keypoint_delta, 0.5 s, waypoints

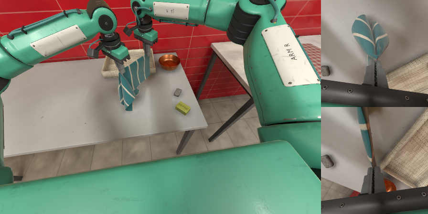R -72 326 590, -2 99 12, -81 -9 58, 2. L -181 324 440, -2 99 11, -82 -9 57, 2. Base. Head -9 54. Camera 550, 0 82 58, 100 0 0

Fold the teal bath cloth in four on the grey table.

R531496496490499513505497516 L489496537505498517490500514 B500500500 E505499
